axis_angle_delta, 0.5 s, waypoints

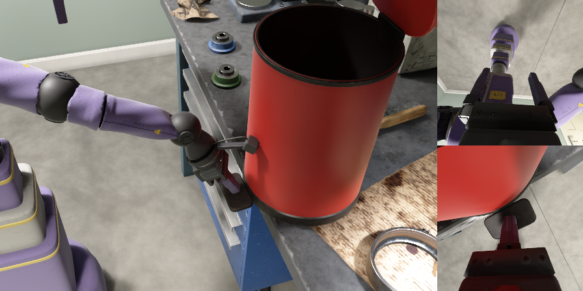R 536 -375 31, 51 -20 -84, -37 -93 0, 0. L 273 -53 299, 0 0 -100, 0 -100 0, 68. Camera 291 -981 773, 24 68 -69, 95 -31 2

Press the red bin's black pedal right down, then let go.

right position: 0.0 0.0 3.1; rotation: 0.50 0.82 0.27 0.2; gripper: 0.0
left position: 0.0 0.0 0.0
